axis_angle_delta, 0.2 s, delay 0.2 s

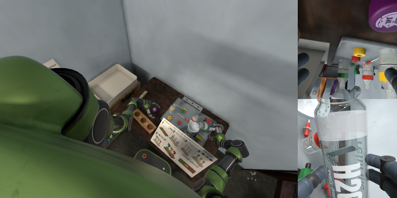R 553 -252 194, 73 55 -41, 51 -3 86, 48, tips 0 -33 145, 12 32 146, -12 32 146. L 503 194 84, 0 -82 -57, 100 0 0, 104, tips 0 61 145, 12 -60 147, -12 -60 146. Base. Camera 93 34 1043, 45 26 -86, 50 -87 0

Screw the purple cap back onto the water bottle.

right position: 0.0 0.0 0.0; rotation: -0.77 -0.63 -0.07 0.1; gripper: 3.4; thumb: 0.0 3.0 -1.0; index: 0.0 -2.1 -0.6; middle: 0.0 -2.3 -0.6
left position: 0.0 0.0 0.0; gripper: 10.4; thumb: 0.0 0.0 0.0; index: 0.0 0.0 0.0; middle: 0.0 0.1 0.0
